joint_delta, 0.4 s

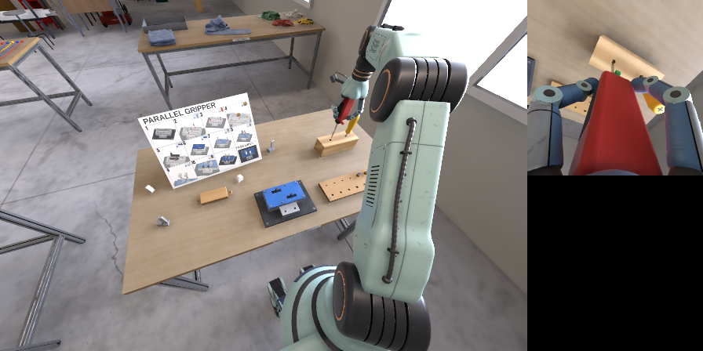R joints 33 39 55 6 78 58, 531 -328 214, 3 1 -100, -2 -100 -1, 42, tips 0 -31 146, 26 16 146, -21 13 145. Torso joints 278. Base. Camera 42 186 658, 55 -19 -81, -32 -95 0

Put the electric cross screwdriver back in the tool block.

R498500541503452502485t500540477i452475461m540475465 B500500500
